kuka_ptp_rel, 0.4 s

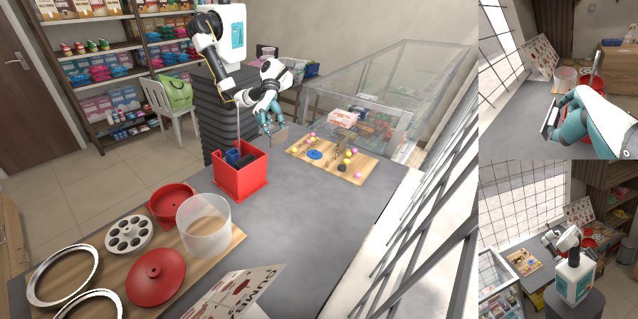R joints 28 0 95 -43 -91 101, 556 -356 221, 62 -11 -77, -18 -98 0, 26, tips 15 18 124, 15 74 125, 6 45 63, -11 42 56, -22 42 51. Torso joints 432. Base. Camera 889 -893 584, -54 58 -61, 74 67 -3

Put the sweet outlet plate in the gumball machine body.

PTP_REL {A1 -3.76, A2 3.26, A3 8.03, A4 4.67, A5 -0.51, A6 -3.39}
GRIP(11.2)
SET_thumb({thumb_x -1.0, thumb_y 0.0, thumb_z 0.0})
SET_ring({ring_x -0.2, ring_y 1.1, ring_z -0.2})
SET_base({forward -0.1, left -0.1, turn_left 0.04})
